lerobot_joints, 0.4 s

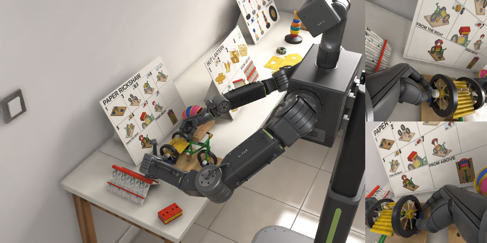R joints 37 29 -66 82 58 -19 72, 544 17 833, -6 89 -45, 97 -5 -24, 14, tips 12 21 105, 13 58 105, 6 37 62, -8 34 55, -18 33 51. L joints 38 43 -53 69 108 -48 30, 549 180 834, -25 -88 -40, -84 0 53, 0, tips 9 -37 103, 17 -42 105, 5 -37 57, -8 -35 51, -18 -33 46. Torso joints 761. Base. Camera -133 1268 1984, 39 -70 -60, -88 -48 0
{"right_j1.pos": 37.3, "right_j2.pos": 28.7, "right_j3.pos": -65.8, "right_j4.pos": 81.9, "right_j5.pos": 57.9, "right_j6.pos": -18.8, "right_j7.pos": 71.7, "right_grip.pos": 17, "right_thumb_x.pos": 12.5, "right_thumb_y.pos": 20.7, "right_thumb_z.pos": 104.8, "right_index_x.pos": 13.0, "right_index_y.pos": 57.7, "right_index_z.pos": 105.2, "right_middle_x.pos": 5.7, "right_middle_y.pos": 36.9, "right_middle_z.pos": 61.9, "right_ring_x.pos": -7.9, "right_ring_y.pos": 33.5, "right_ring_z.pos": 55.1, "right_little_x.pos": -18.0, "right_little_y.pos": 32.8, "right_little_z.pos": 50.5, "left_j1.pos": 38.0, "left_j2.pos": 43.0, "left_j3.pos": -53.3, "left_j4.pos": 68.9, "left_j5.pos": 107.6, "left_j6.pos": -48.1, "left_j7.pos": 30.3, "left_grip.pos": 0, "left_thumb_x.pos": 9.5, "left_thumb_y.pos": -36.9, "left_thumb_z.pos": 102.7, "left_index_x.pos": 17.4, "left_index_y.pos": -42.0, "left_index_z.pos": 104.9, "left_middle_x.pos": 5.4, "left_middle_y.pos": -36.9, "left_middle_z.pos": 57.4, "left_ring_x.pos": -8.1, "left_ring_y.pos": -34.7, "left_ring_z.pos": 51.1, "left_little_x.pos": -17.9, "left_little_y.pos": -33.5, "left_little_z.pos": 46.3, "t1.pos": 760.6, "forward.pos": 0.0, "left.pos": 0.0, "turn_left.pos": 0.0}

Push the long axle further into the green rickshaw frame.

{"right_j1.pos": 37.2, "right_j2.pos": 28.9, "right_j3.pos": -65.7, "right_j4.pos": 82.2, "right_j5.pos": 57.7, "right_j6.pos": -19.0, "right_j7.pos": 71.9, "right_grip.pos": 18, "right_thumb_x.pos": 12.6, "right_thumb_y.pos": 20.5, "right_thumb_z.pos": 104.8, "right_index_x.pos": 13.0, "right_index_y.pos": 56.8, "right_index_z.pos": 105.2, "right_middle_x.pos": 5.6, "right_middle_y.pos": 37.2, "right_middle_z.pos": 61.6, "right_ring_x.pos": -8.0, "right_ring_y.pos": 33.6, "right_ring_z.pos": 54.9, "right_little_x.pos": -17.9, "right_little_y.pos": 32.8, "right_little_z.pos": 50.7, "left_j1.pos": 38.0, "left_j2.pos": 43.0, "left_j3.pos": -53.3, "left_j4.pos": 68.9, "left_j5.pos": 107.6, "left_j6.pos": -48.1, "left_j7.pos": 30.3, "left_grip.pos": 0, "left_thumb_x.pos": 11.4, "left_thumb_y.pos": -39.6, "left_thumb_z.pos": 101.7, "left_index_x.pos": 16.7, "left_index_y.pos": -39.7, "left_index_z.pos": 103.9, "left_middle_x.pos": 5.4, "left_middle_y.pos": -36.9, "left_middle_z.pos": 58.2, "left_ring_x.pos": -8.2, "left_ring_y.pos": -34.4, "left_ring_z.pos": 51.2, "left_little_x.pos": -17.0, "left_little_y.pos": -33.6, "left_little_z.pos": 46.9, "t1.pos": 760.6, "forward.pos": 0.0, "left.pos": 0.1, "turn_left.pos": 0.0}
